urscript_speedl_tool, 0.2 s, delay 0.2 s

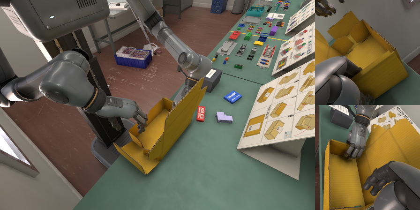R -118 389 278, -2 100 -4, 98 2 21, 50, tips 17 13 124, 27 80 125, 6 80 124, -16 80 121. L 68 524 432, -1 100 -1, 60 1 80, 3, tips 15 -43 123, 25 -62 124, 6 -63 124, -14 -64 121. Base. Camera 1347, -5 73 68, 100 6 0

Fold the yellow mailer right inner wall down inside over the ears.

speedl(in_tool([-0.183, -0.111, 0.028, -0.21, 0.08, 0.46]), a=5) # right
rq_move(121) # right
set_thumb([0.000, 0.000, 0.000]) # right
set_index([0.000, 0.000, 0.000]) # right
set_middle([0.000, 0.000, 0.000]) # right
set_ring([0.000, 0.000, 0.000]) # right
speedl(in_tool([0.000, 0.000, 0.000, 0.00, 0.00, 0.00]), a=5) # left
rq_move(255) # left
set_thumb([0.000, 0.000, 0.000]) # left
set_index([0.000, 0.000, 0.000]) # left
set_middle([0.000, 0.000, 0.000]) # left
set_ring([0.000, 0.000, 0.000]) # left
set_base([0.000, 0.000, 0.00])
